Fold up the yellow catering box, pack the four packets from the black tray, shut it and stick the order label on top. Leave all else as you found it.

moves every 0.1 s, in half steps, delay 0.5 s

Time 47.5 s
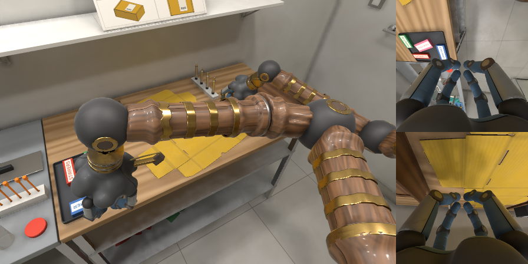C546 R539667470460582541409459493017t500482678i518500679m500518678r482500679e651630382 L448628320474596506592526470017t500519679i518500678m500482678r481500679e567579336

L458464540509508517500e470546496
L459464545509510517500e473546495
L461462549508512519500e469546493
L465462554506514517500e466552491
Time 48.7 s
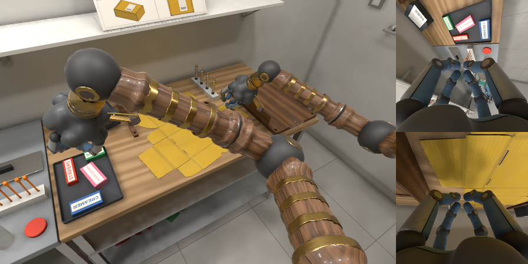C546 R539667470460582541409459493017t500482678i518500679m500518678r482500679e651631382 L424607354448581527567559454017t500519679i518500678m500482678r481500679e549605332

L528542582494532506500e460566462
L537552583492534505500e459564459
L546556583493536503500e459558459
L551552579497534501500e458550461
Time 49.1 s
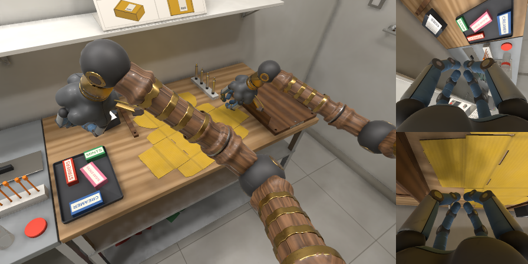C546 R539667470460582541409459493017t500482678i518500679m500518678r482500679e651631382 L425607370447578535554562443017t500519679i518500678m500482678r481500679e541618327

L551540575500530500500e457536467
L550524572502528501500e457524474
L549508569504528500500e458514480
L549494566508524502500e456506483
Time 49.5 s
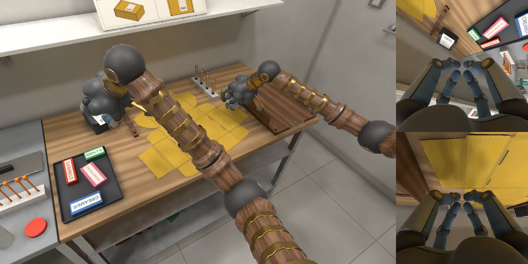C546 R539667470460582541409459493017t500482678i518500679m500518678r482500679e651631382 L433618389453578541536559428017t500519679i518500678m500482678r481500679e533631319

L548486564508522502500e458502484
L548488557509522501500e456498488
L546492551507522500500e456496488
L545496546504520500500e456494488
